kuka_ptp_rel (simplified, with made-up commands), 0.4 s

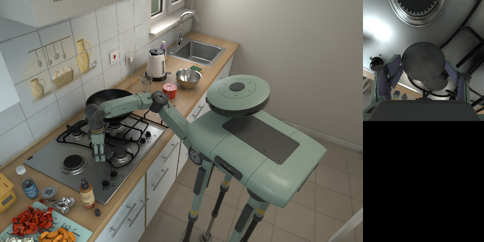R joints 2 112 -79 90 -68 101 -142, 576 378 993, -1 0 -100, 81 -58 -1, 93. Torso joints 605. Base. Camera -252 749 1934, 50 -59 -63, -70 -71 10

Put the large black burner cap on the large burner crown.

PTP_REL {A1 -4.14, A2 -0.30, A3 -1.54, A4 -5.01, A5 -1.15, A6 0.58, A7 -2.77}
GRIP(82.1)
